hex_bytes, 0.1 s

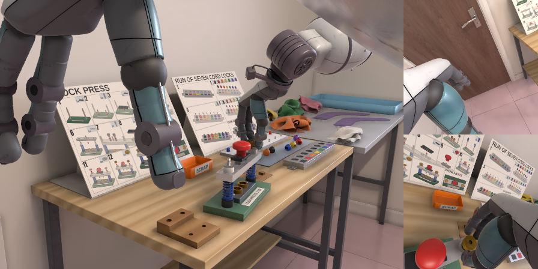R 138 245 933, 1 100 1, -36 -1 93, 32, tips 20 32 153, 34 83 154, 9 84 154. L -86 81 269, 0 100 0, 88 0 -47, 119, tips 22 14 152, 30 -130 154, 6 -130 154. Base. Camera 387, 0 24 97, 100 -2 0

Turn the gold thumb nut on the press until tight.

7FE8067FE8047F9581BB8800800800800800800800800800800800800800800800000800800800800800800800800800800800800
